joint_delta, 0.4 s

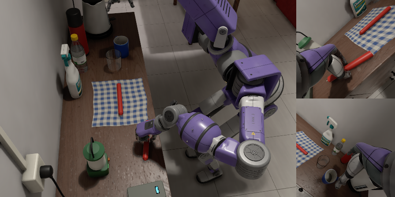R joints 41 102 33 108 100 -88 24, 435 -387 296, 0 0 -100, 100 0 0, 72, tips 15 -12 123, 15 105 124, 6 43 74, -10 40 66. L joints 125 67 -97 132 56 -59 54, 479 170 22, 0 0 -100, -93 36 0, 17, tips 15 -24 124, 15 -69 125, 7 -44 74, -10 -40 66. Torso joints 283. Base. Camera 654 746 985, -20 -62 -76, -95 30 0

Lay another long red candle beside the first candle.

R500500500500500500500501t500500500i500500501m500500500r500500500 L495500499500493503503490t500495500i500507500m500500500r500499499 B500500500
